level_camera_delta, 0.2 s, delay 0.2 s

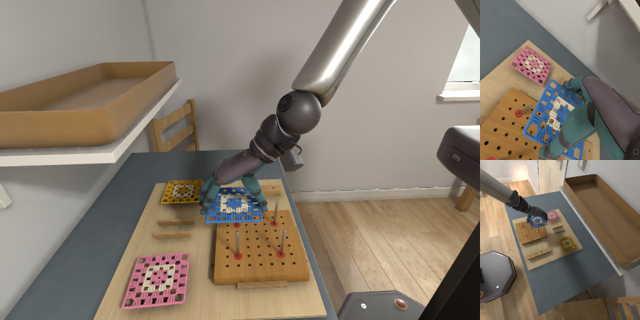R -19 338 397, -3 100 3, -100 -3 -3, 96, tips 15 -17 120, 21 109 123, 4 106 126, -12 107 121, -28 101 104. Base. Camera 1263, -1 49 87, 100 1 0

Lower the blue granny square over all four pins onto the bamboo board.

R554512485499498500499t499504501i500494502m501497500r500499500l500500500 B500500500
